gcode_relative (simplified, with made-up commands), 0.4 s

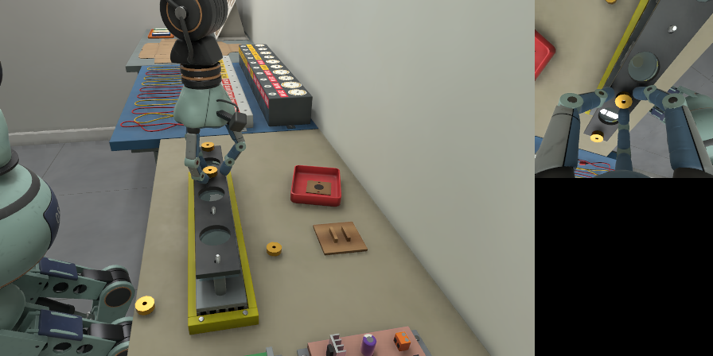R 312 -228 102, 0 -1 -100, -95 30 -1, 32, tips 0 -24 146, 21 12 146, -21 12 146. Base. Camera 142 -744 414, 41 75 -52, 88 -47 1

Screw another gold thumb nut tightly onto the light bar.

G91 G1 X0.0 Y0.0 Z0.0 A-0.1 B0.5 C50.8 S32.4
